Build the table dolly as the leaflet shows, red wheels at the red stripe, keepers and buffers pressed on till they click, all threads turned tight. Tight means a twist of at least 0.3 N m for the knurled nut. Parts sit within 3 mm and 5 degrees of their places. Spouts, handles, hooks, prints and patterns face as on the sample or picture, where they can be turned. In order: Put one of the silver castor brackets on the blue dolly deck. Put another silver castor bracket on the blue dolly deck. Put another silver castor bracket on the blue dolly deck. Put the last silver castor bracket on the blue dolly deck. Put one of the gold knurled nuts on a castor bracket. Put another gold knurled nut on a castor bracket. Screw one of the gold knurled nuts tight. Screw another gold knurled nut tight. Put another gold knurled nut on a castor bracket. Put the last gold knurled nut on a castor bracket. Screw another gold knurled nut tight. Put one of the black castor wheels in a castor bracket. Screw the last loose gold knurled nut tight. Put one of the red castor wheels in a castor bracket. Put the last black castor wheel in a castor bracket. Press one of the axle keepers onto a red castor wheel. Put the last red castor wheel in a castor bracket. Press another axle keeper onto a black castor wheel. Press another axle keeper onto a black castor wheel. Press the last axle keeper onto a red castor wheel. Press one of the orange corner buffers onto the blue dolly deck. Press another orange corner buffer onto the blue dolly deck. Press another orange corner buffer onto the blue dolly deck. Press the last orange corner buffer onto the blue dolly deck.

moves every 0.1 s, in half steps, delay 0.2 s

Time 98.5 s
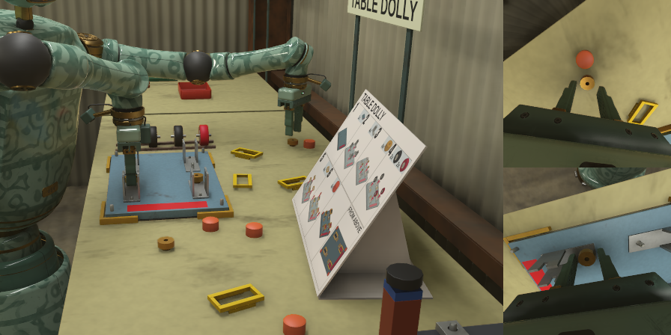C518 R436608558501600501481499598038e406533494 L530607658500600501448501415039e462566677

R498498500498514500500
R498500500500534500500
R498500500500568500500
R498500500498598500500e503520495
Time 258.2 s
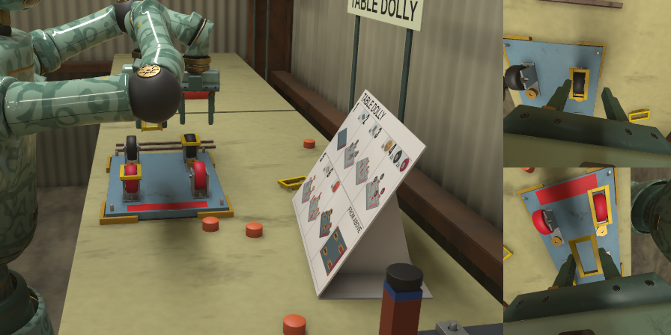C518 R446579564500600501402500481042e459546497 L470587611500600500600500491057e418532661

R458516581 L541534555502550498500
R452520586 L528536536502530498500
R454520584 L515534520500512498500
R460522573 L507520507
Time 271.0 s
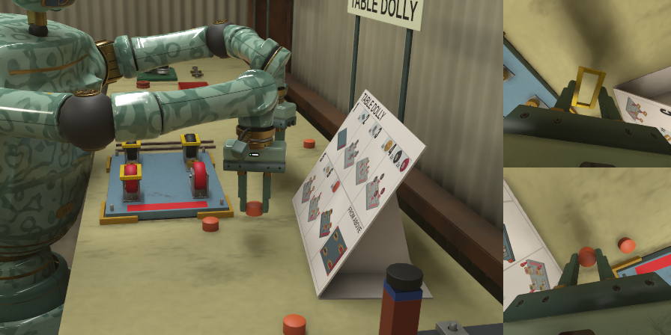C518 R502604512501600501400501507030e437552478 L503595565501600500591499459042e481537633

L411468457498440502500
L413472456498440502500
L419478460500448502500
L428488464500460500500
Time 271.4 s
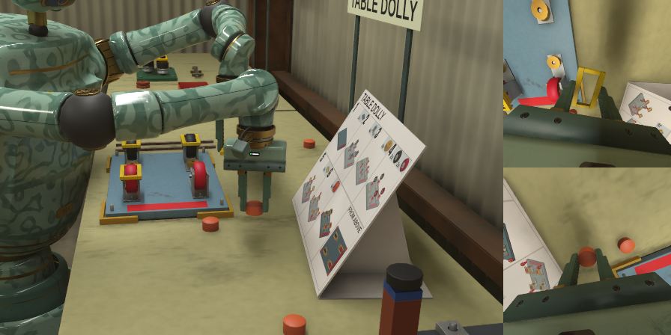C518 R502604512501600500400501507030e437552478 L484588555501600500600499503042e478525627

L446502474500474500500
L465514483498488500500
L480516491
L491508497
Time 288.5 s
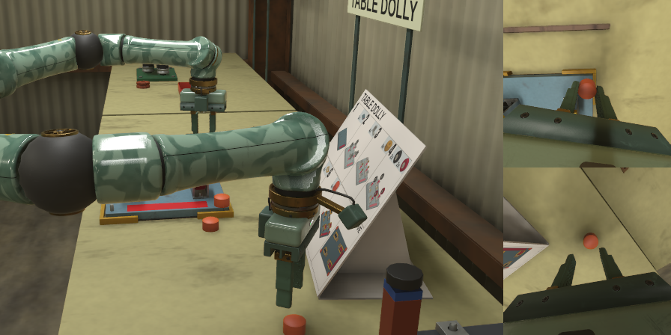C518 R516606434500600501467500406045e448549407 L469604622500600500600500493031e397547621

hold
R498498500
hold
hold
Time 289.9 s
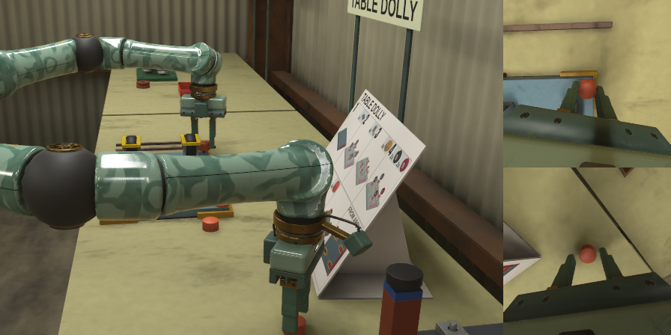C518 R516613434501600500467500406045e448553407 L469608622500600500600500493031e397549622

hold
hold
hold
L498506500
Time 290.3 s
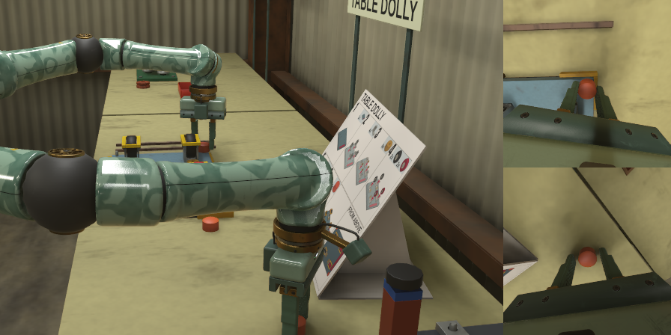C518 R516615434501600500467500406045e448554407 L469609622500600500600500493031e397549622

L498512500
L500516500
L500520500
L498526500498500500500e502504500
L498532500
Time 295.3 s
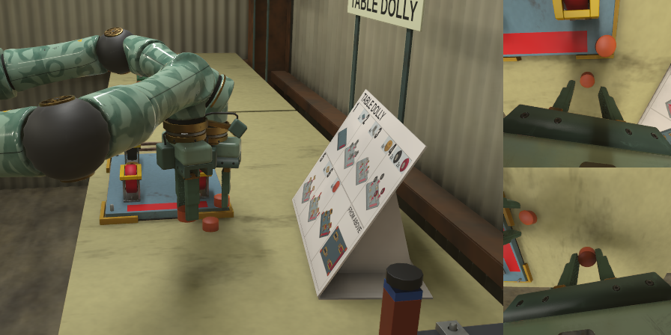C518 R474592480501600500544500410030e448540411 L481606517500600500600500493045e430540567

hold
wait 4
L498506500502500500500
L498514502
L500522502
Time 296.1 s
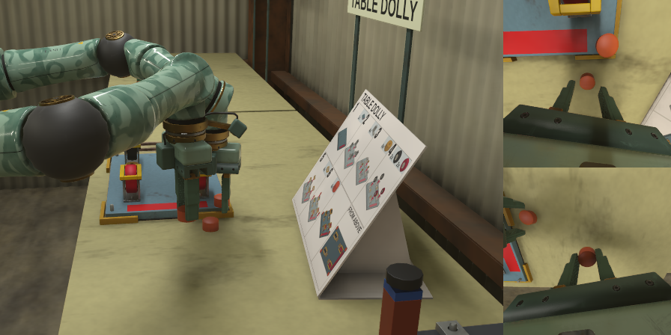C518 R474592480501600500543499410030e448540411 L481607518500600500600500493045e430541567

L500524500
L498522498
L498518500
L498512500
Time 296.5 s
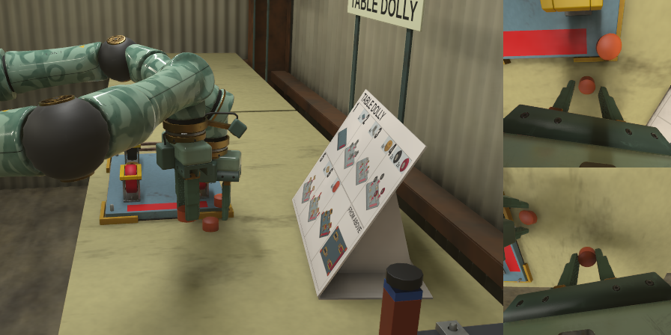C518 R474592480501600500544499410030e448540411 L481613518500600500600500493045e431544567

L500508500
L500504500
hold
hold
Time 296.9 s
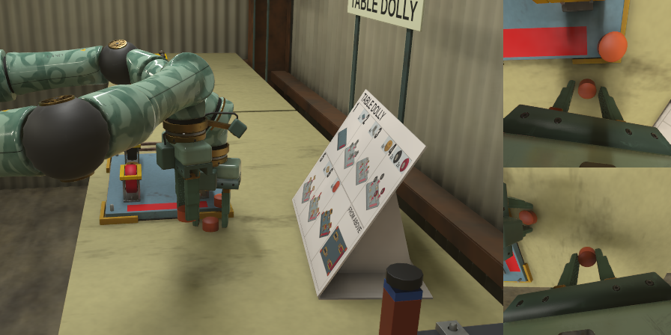C518 R474592480501600500543499410030e448540411 L481615518500600500600500493045e431545567

L498498500500500500460
L498498500500500500460
L498498500500500500469
hold
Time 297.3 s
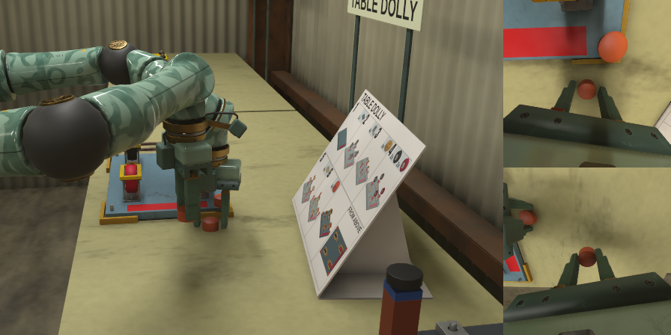C518 R474592480501600500543499410030e448540411 L481615518500600500600500493031e431545567

L498496500
L491476505
L478454515
L460442530500498500500
R495498505 L444438543500496500500
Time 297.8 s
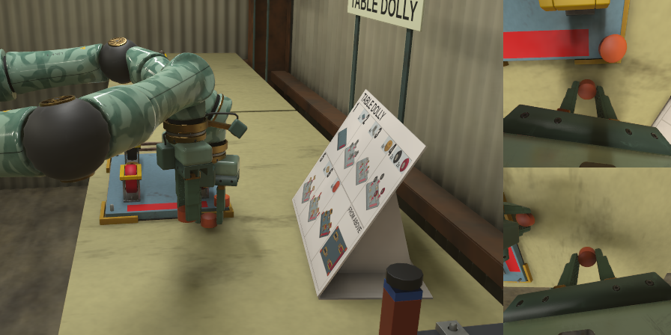C518 R474592480501600500544500410030e448540411 L478608520500600500600500493031e430542570

R479502521 L433440553500494500500e463442576
R460504540 L426444558500494502500e456442573
R444508557 L424450560501494504500
R433510569 L422452562500494502500
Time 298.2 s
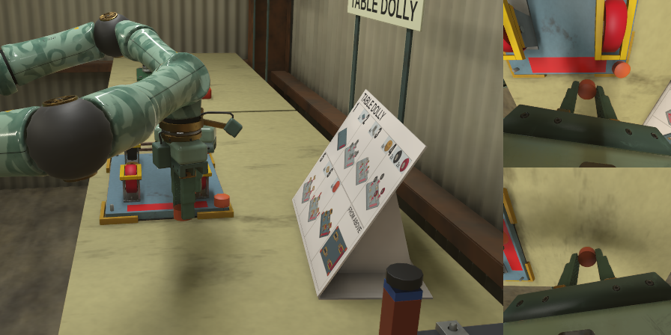C518 R468593486501600500543499410030e449541414 L463596531501600500600499497031e422530586

R428510573 L423456564500494502500
R426510574 L425458568500494502500
R428512573 L432462573500492502500
R430514573 L435466579500492502500
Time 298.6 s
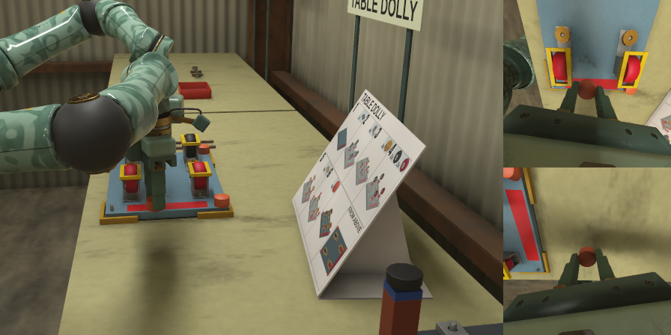C518 R452596502501600500543499410030e453543427 L447587545501600499600499501031e408522603

R432514573 L438470584500494502500
R434516573 L442474588502494502500
R443518565 L449478591502494502500
R455518553 L455482594500494502500
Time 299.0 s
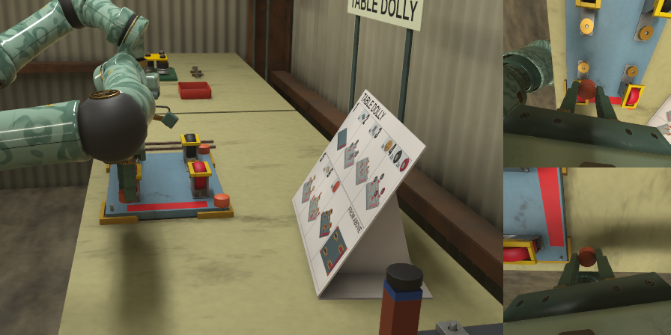C518 R437600518501600500543499410030e454545445 L434581564501600499600499506031e390522618

R474520540 L460486599500492502500
R486518528 L463490601502492502500
R494510513 L466496600502494502500
L468502600502494502500
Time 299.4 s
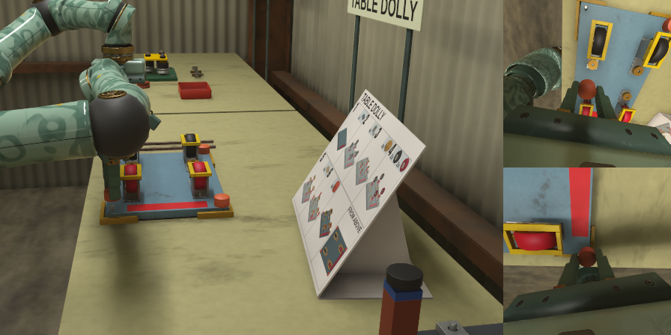C518 R432604526501600500543500410030e452548455 L426578582501600499599499511031e371530629

L468516600502494502500
L470532596502494502500
L474554581500494502500
L479572560500494500500
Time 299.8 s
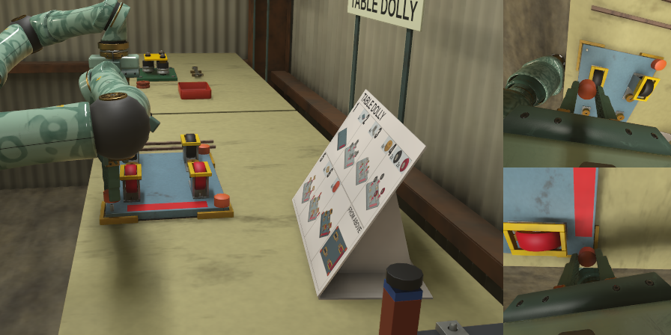C518 R432604526501600500543500410030e452549455 L419582604501600499599500515031e355543634

L487578532502496500500
L491572509
L496558499502498500500
R500500500 L497542496
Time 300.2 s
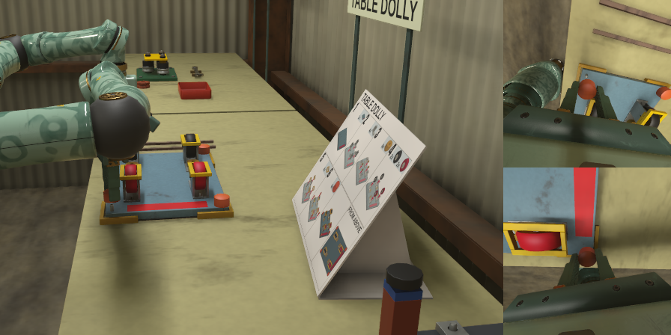C518 R432604526501600500543500410030e452549456 L415600611500600500598500518031e348553635

L498520498
hold
hold
hold
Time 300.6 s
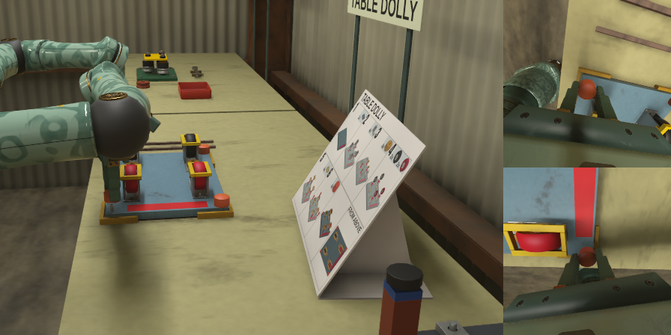C518 R432604526501600500544500410030e452549456 L415604611500600500598500519031e347554635

L500500500
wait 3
R496500499500500502500 L500506500
R496502499 L500514500498500500500
R496506499 L500516500
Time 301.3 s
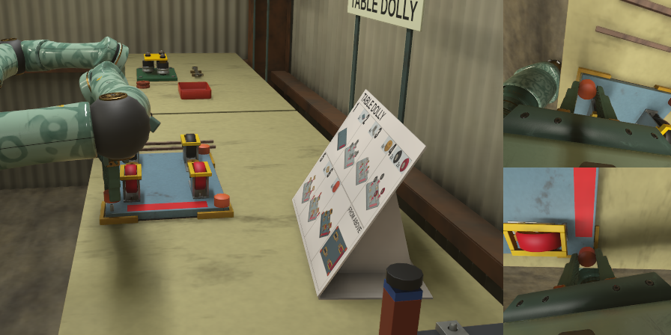C518 R431604526500600500543500410030e452549456 L415605611500600500598500519031e347554635

R498508500 L500514500
R500510500 L500512500
R500510500502500500500 L500510498
R500510500
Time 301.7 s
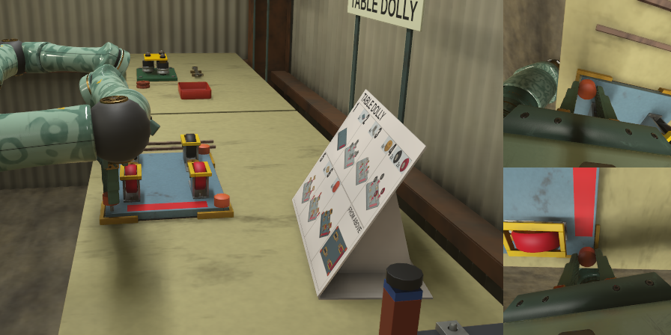C518 R431606526500600500543500410030e452550456 L415608611500600499598500519031e347554635

R498510498 L498500500
R498508498
hold
hold
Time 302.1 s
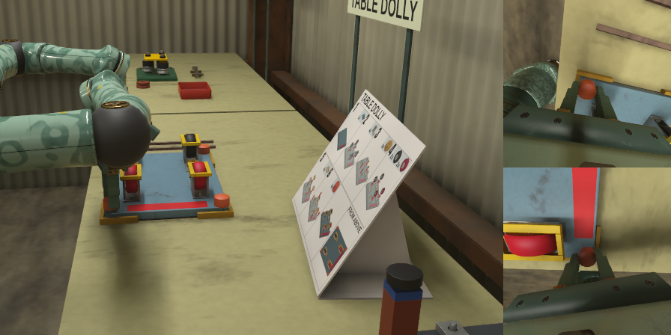C518 R431608526500600501543501410030e452552455 L415609611500600499598500519031e347555635

R498506500 L500506498
R498512500 L500514498
R498516500 L500516500
R498520500 L498520500
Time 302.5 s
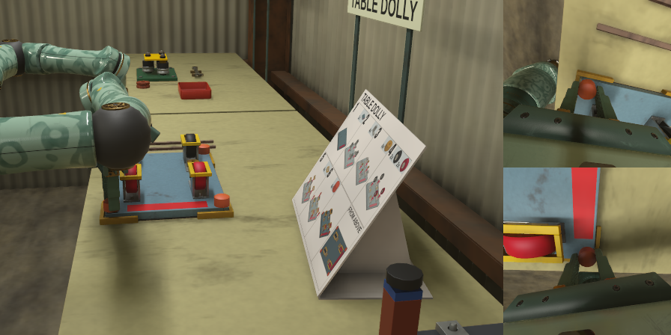C518 R431609526500600501543501410030e452553455 L415610611500600499598500519031e347554635

R498526500 L500528500
R498532500 L500534500
R498532500
L500534500
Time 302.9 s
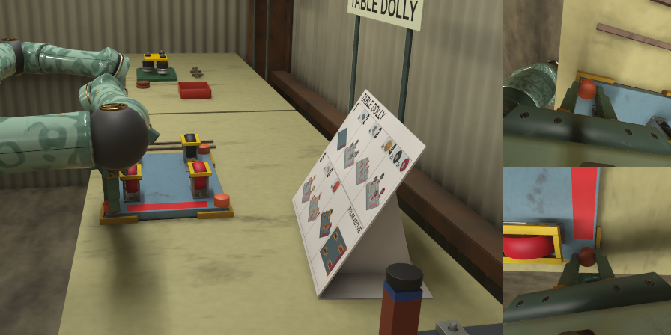C518 R431610526501600502543501410030e452553455 L415610611500600500598500519031e348554635

hold
hold
R498524500 L500524500
R498516500 L500516500
R498506500 L500506500
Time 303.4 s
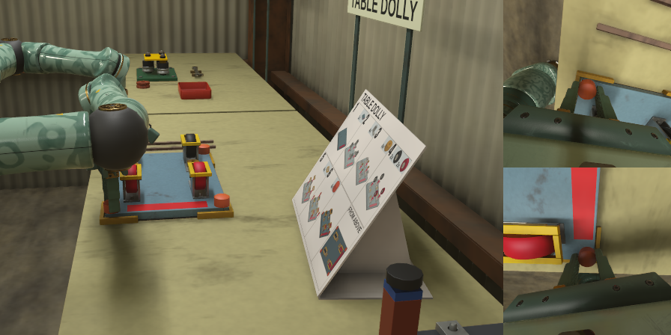C518 R431610526501600501543501410030e452553455 L415610611500600500598500519031e348554635

R498496500 L500496500
R498494500 L500494500
hold
hold
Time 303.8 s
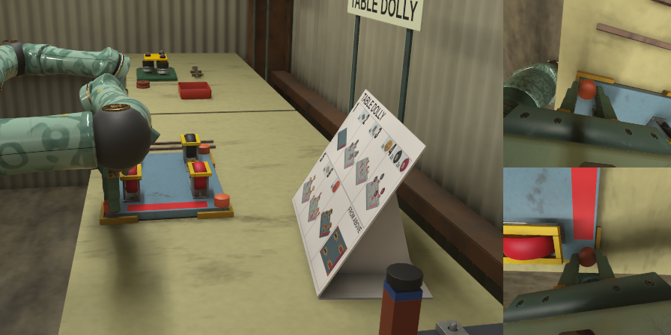C518 R431610526500600501543501410030e453553455 L415610611500600500598500519031e347555635

R498494500498500502511 L500494498500500500511
hold
hold
hold
R499488496 L500490500
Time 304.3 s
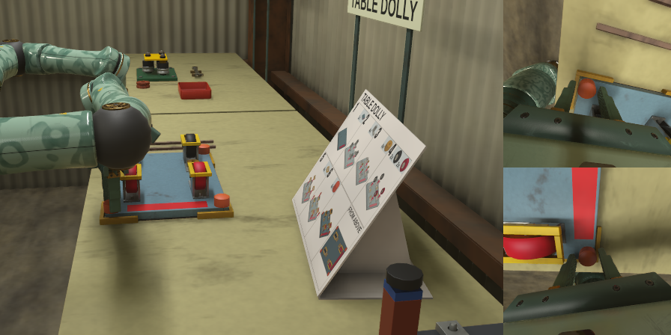C518 R431609526500600501543501410041e452552456 L415609611500600500598500519042e347554635

R499464494 L498466500
R502446475 L499442492
R508440444e506470445 L499424482
R512444419 L501418467
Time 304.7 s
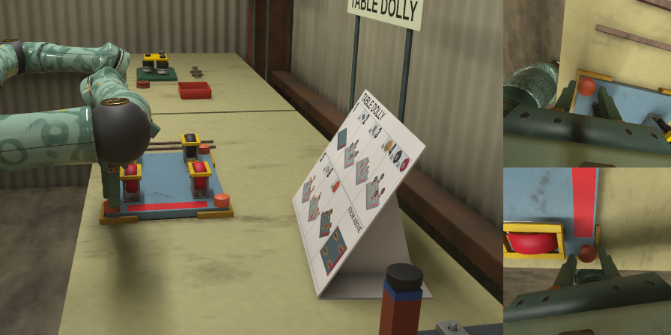C518 R431603525499600500543501410041e453547453 L415604611500600500598500519042e348553635

R512448407 L503418451
R512452405 L502428447
R512456403 L501440453
R512458403 L500454462
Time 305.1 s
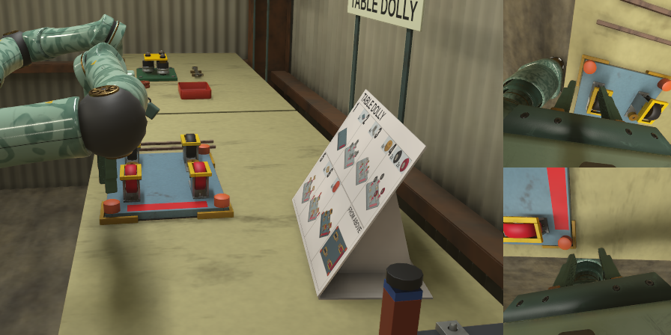C518 R435590505500600501543501410041e453541434 L416585602500600500598500519042e354546634

R512458403 L501466469
R513462409 L501478480
R510466420 L499490490
R508474434
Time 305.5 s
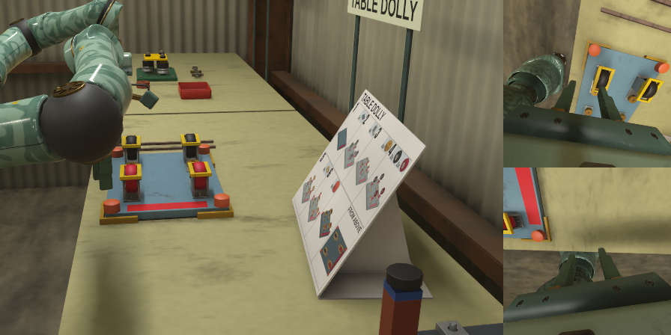C518 R438581484500600501543501410041e448536412 L417577595500600500598500519042e359540633

R505480451
R503488469
R502496488
hold
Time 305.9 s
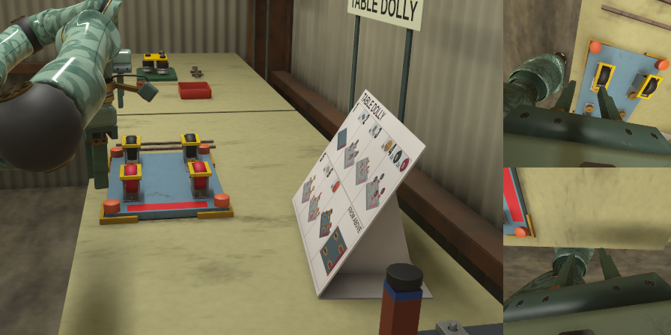C518 R440576473500600501543501410041e442535401 L416576595500600500598500519042e359540633

hold
hold
hold
hold
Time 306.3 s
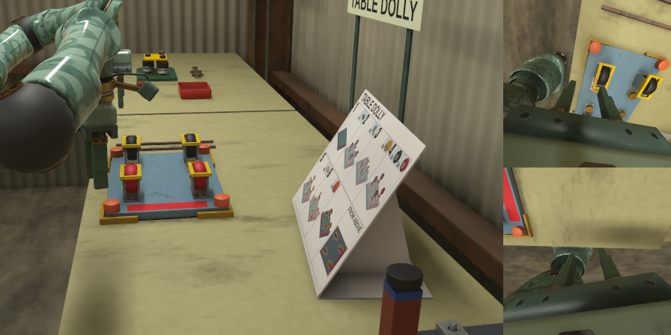C518 R440576473500600500543500410041e442534400 L416576595500600500598500519042e359540633

hold
hold
hold
hold
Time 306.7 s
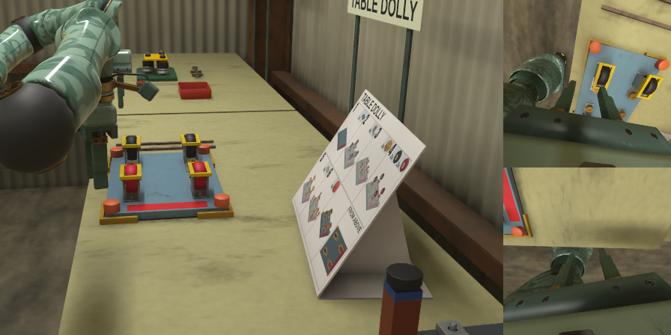C518 R440576473500600500543500410041e442534400 L416576595500600500598500519042e359540633

hold
hold
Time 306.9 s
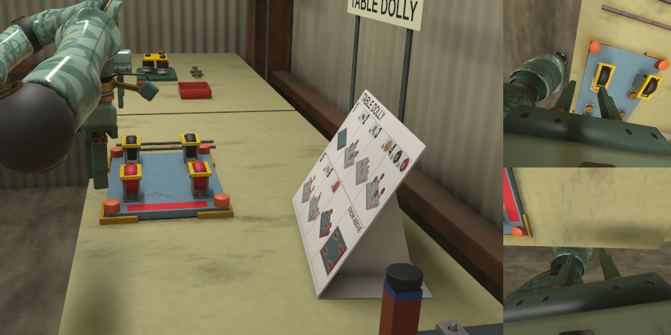C518 R440576473500600500543500410041e442534400 L416576595500600500598500519042e359540633

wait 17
R498498498
hold
L500498500
done
